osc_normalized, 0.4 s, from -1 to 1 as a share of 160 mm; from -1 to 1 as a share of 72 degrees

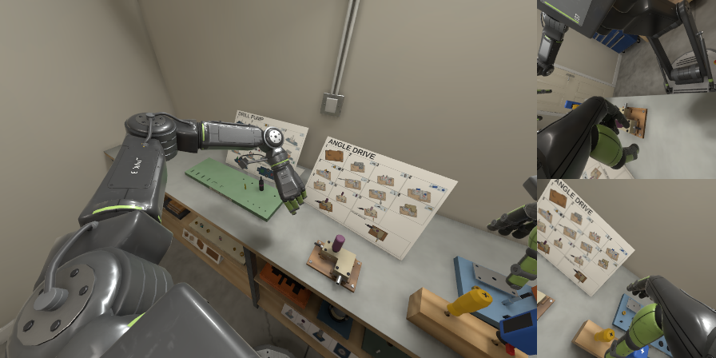R 457 -191 314, 0 0 -100, 100 0 0, 96, tips 15 -12 123, 21 106 124, 4 106 125, -13 107 122, -28 104 102. L 453 215 163, 24 -23 -94, 68 73 0, 17, tips 16 -24 124, 16 -69 125, 6 -44 74, -10 -40 66, -21 -39 59. Base. Head 36 40. Camera 93 50 606, 62 45 -64, 58 -81 0

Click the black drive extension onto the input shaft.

[0.000, 0.003, 0.000, 0.000, 0.000, 0.000, -1.00, 0.000, 0.000, 0.000, 0.000, 0.000, 0.000, 0.000, 0.000, 0.000, 0.000, 0.000, 0.000, 0.000, 0.000, 0.000, 0.107, 0.295, -0.004, -0.042, -0.095, 0.409, 0.54, 0.000, 0.000, 0.000, 0.000, 0.000, 0.000, 0.000, 0.000, 0.000, 0.000, 0.000, 0.000, 0.000, 0.000, 0.000, 0.000, 0.000, 0.000, 0.000, 0.000]
